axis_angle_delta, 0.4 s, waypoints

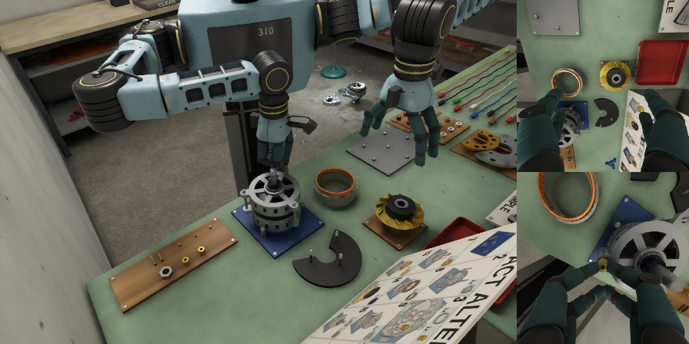R 318 18 121, 0 -1 -100, 87 -49 0, 6, tips 18 -11 129, 19 11 130, -19 5 127, -19 -5 127. L 423 240 220, 0 0 -100, 87 49 0, 110, tips 19 63 131, 19 -63 131, -19 -63 131, -19 63 132. Base. Camera 917 -51 611, -76 3 -65, 11 99 -9

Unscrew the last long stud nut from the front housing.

right position: 0.0 0.2 0.1; rotation: 0.91 -0.07 -0.41 0.5; gripper: 1.9; thumb: 0.1 -0.8 0.1; index: 0.0 0.8 0.0; middle: 0.0 0.9 0.2; ring: 0.0 -0.9 0.2
left position: 0.0 0.1 0.0; rotation: -1.00 -0.02 -0.02 0.1; gripper: 11.0; thumb: 0.0 0.1 0.0; index: 0.0 -0.1 0.0; middle: 0.0 -0.1 0.0; ring: 0.0 0.1 0.0
base: 0.0 0.0 0.0
